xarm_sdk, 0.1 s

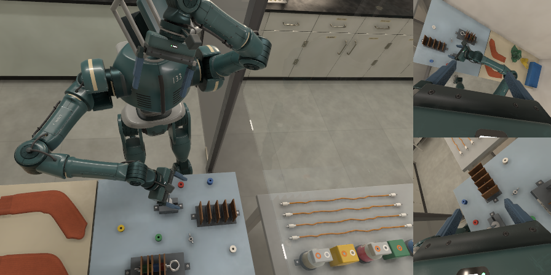R 451 -11 207, 19 64 -74, 84 -50 -21, 96. L 343 -48 654, 43 -35 -83, -13 -93 33, 110. Base. Camera 805 -149 1153, -49 27 -83, 32 94 12
right.set_servo_cartesian([451.3, -11.0, 206.9, -163.9, -39.4, 49.0])
right.set_gripper_position(742)
left.set_servo_cartesian([342.7, -47.8, 653.5, 158.3, -26.4, 2.1])
left.set_gripper_position(850)
base.move(0.0, 0.0, 0.0)

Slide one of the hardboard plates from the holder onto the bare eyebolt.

right.set_servo_cartesian([459.6, 1.3, 210.8, -148.4, -29.6, 23.1])
left.set_servo_cartesian([342.3, -48.1, 653.8, 158.3, -26.4, 2.1])
base.move(-0.1, -0.1, 0.0)
